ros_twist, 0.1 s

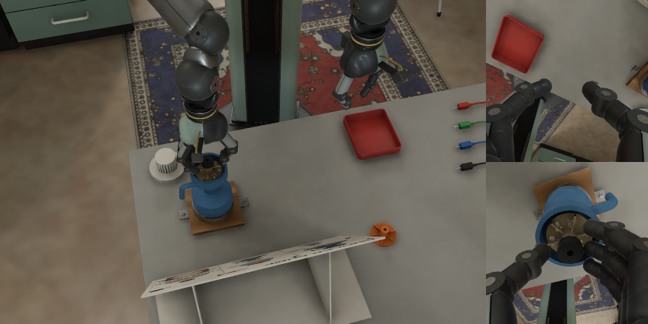R 613 -36 193, 1 0 -100, 11 -99 0, 33, tips 0 -26 145, 23 24 146, 0 25 147, -23 24 146. L 487 251 277, 0 0 -100, 71 -70 0, 30, tips 0 25 145, 23 -102 129, 0 -23 147, -23 -102 129. Base. Camera 1291 155 1135, -58 -10 -81, -13 99 -3

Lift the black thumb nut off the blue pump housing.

right_twist: {linear: {x: 0.005, y: -0.001, z: -0.001}, angular: {x: 0.02, y: 0.00, z: -1.96}}
right_gripper: {position: 0.033}
right_thumb: {thumb_x: 0.000, thumb_y: 0.000, thumb_z: 0.000}
right_index: {index_x: 0.000, index_y: 0.000, index_z: 0.000}
right_middle: {middle_x: 0.000, middle_y: 0.000, middle_z: 0.000}
right_ring: {ring_x: 0.000, ring_y: 0.000, ring_z: 0.000}
left_twist: {linear: {x: 0.000, y: 0.000, z: 0.000}, angular: {x: 0.00, y: 0.00, z: 0.00}}
left_gripper: {position: 0.031}
left_thumb: {thumb_x: 0.000, thumb_y: 0.000, thumb_z: 0.000}
left_index: {index_x: 0.000, index_y: 0.000, index_z: 0.000}
left_middle: {middle_x: 0.000, middle_y: 0.000, middle_z: 0.000}
left_ring: {ring_x: 0.000, ring_y: 0.000, ring_z: 0.000}
cmd_vel: {linear: {x: 0.000, y: 0.000}, angular: {z: 0.00}}
